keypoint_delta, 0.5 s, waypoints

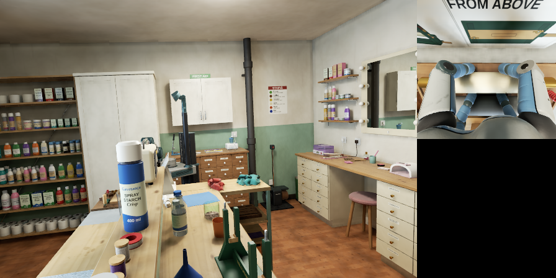R -535 526 1703, 0 100 0, -58 0 -82, 74, tips 0 -46 158, 46 0 157, 0 46 158, -46 0 157. Base. Camera 564, -1 10 99, 100 6 0

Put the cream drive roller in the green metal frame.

R501500500493501489507501509t500507500i495500500m500495500r505500500 B500500500
